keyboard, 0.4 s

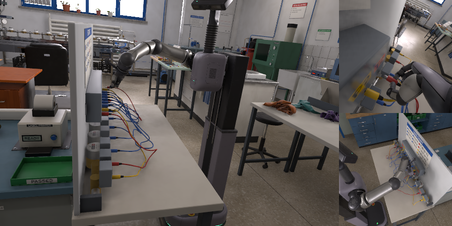R -285 319 1234, -37 90 -23, -15 19 97, 2, tips 15 28 90, 16 47 91, 5 38 52, -8 36 47. Base. Camera 1352, 3 32 95, 99 -10 0

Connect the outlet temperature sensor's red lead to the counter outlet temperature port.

> a5 f2 w1 x2
